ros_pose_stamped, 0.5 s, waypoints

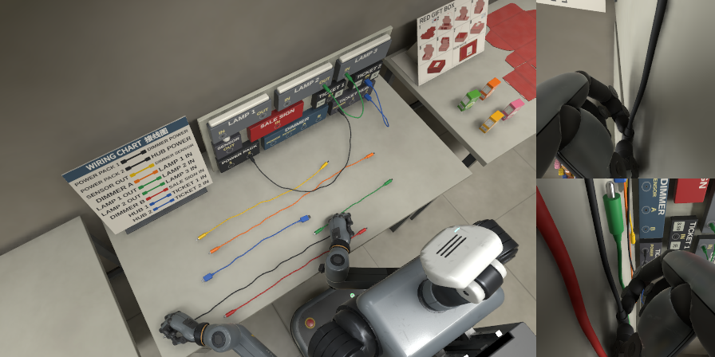R 351 -112 7, 6 -78 -62, 97 -11 23, 4, tips 17 29 107, 25 54 109, 6 44 75, -13 40 67. L 341 591 7, 2 79 -62, -97 -14 -21, 0, tips 17 -34 107, 25 -57 108, 6 -44 72, -13 -40 64. Base. Camera 128 351 1279, 37 -22 -90, -51 -86 0
right_pose: {position: {x: 0.3507, y: -0.1123, z: 0.0074}, orientation: {x: 0.704, y: 0.562, z: -0.244, w: 0.359}}
right_gripper: {position: 0.0036}
right_thumb: {thumb_x: 0.0169, thumb_y: 0.0288, thumb_z: 0.1073}
right_index: {index_x: 0.0246, index_y: 0.0540, index_z: 0.1089}
right_middle: {middle_x: 0.0056, middle_y: 0.0438, middle_z: 0.0749}
right_ring: {ring_x: -0.0131, ring_y: 0.0405, ring_z: 0.0671}
left_pose: {position: {x: 0.3408, y: 0.5907, z: 0.0069}, orientation: {x: -0.709, y: 0.552, z: 0.262, w: 0.352}}
left_gripper: {position: 0.0000}
left_thumb: {thumb_x: 0.0171, thumb_y: -0.0342, thumb_z: 0.1068}
left_index: {index_x: 0.0248, index_y: -0.0568, index_z: 0.1083}
left_middle: {middle_x: 0.0056, middle_y: -0.0436, middle_z: 0.0718}
left_ring: {ring_x: -0.0132, ring_y: -0.0402, ring_z: 0.0637}
base: {forward: 0.0000, left: 0.0000, turn_left: 0.000}

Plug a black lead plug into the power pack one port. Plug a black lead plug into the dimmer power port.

right_pose: {position: {x: 0.3494, y: -0.1126, z: 0.0042}, orientation: {x: 0.702, y: 0.564, z: -0.248, w: 0.358}}
right_gripper: {position: 0.0000}
right_thumb: {thumb_x: 0.0183, thumb_y: 0.0370, thumb_z: 0.1050}
right_index: {index_x: 0.0245, index_y: 0.0487, index_z: 0.1060}
right_middle: {middle_x: 0.0056, middle_y: 0.0439, middle_z: 0.0697}
right_ring: {ring_x: -0.0132, ring_y: 0.0405, ring_z: 0.0618}
left_pose: {position: {x: 0.3395, y: 0.5910, z: 0.0033}, orientation: {x: -0.709, y: 0.553, z: 0.263, w: 0.349}}
left_thumb: {thumb_x: 0.0181, thumb_y: -0.0390, thumb_z: 0.1050}
left_index: {index_x: 0.0248, index_y: -0.0512, index_z: 0.1057}
left_middle: {middle_x: 0.0056, middle_y: -0.0437, middle_z: 0.0659}
left_ring: {ring_x: -0.0132, ring_y: -0.0413, ring_z: 0.0578}
base: {forward: -0.0001, left: 0.0000, turn_left: 0.000}
